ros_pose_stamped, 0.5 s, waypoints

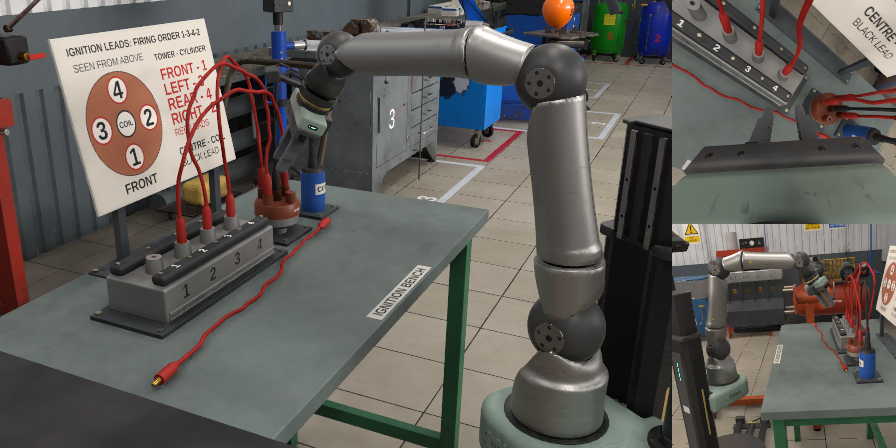R 317 -458 1034, 33 -38 -86, -28 -91 29, 31. Base. Camera 832 754 1397, -43 -83 -35, -89 46 0
pose: {position: {x: 0.3174, y: -0.4582, z: 1.0335}, orientation: {x: 0.959, y: -0.113, z: 0.193, w: 0.174}}
gripper: {position: 0.0314}
base: {forward: 0.0000, left: 0.0000, turn_left: 0.000}

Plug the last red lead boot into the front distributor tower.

pose: {position: {x: 0.2104, y: -0.5501, z: 0.9824}, orientation: {x: 0.981, y: 0.139, z: 0.054, w: 0.121}}
base: {forward: -0.0002, left: -0.0001, turn_left: 0.000}
